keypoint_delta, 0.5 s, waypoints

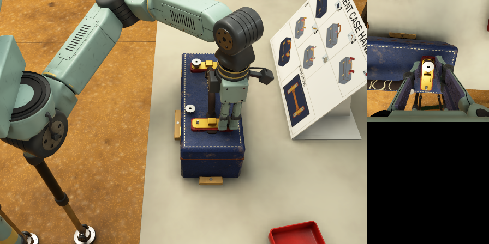R 94 674 549, 0 100 0, 6 0 -100, 30. Base. Camera 1639, -1 78 62, 100 1 0

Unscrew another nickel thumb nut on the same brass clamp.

R500500500485500482515500518 B500500500
